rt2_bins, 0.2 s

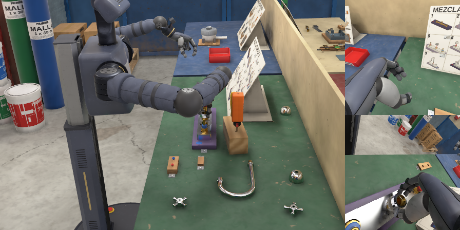R 426 -58 76, 0 0 -100, -50 87 0, 32, tips 16 21 124, 24 68 126, 6 69 126, -10 43 56, -22 42 51. L 403 458 173, 24 -44 -87, -88 -48 0, 38, tips 15 -21 124, 23 -74 125, 6 -73 126, -10 -41 66, -21 -39 60. Base. Camera 281 -1641 838, 1 90 -43, 100 -3 -6

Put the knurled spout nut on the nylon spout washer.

0 129 128 127 128 128 128 209 128 128 128 128 128 128 128 128 128 128 128 128 128 128 128 128 128 128 128 128 128 155 128 128 128 128 128 128 128 128 128 128 128 128 128 128 128 128 128 128
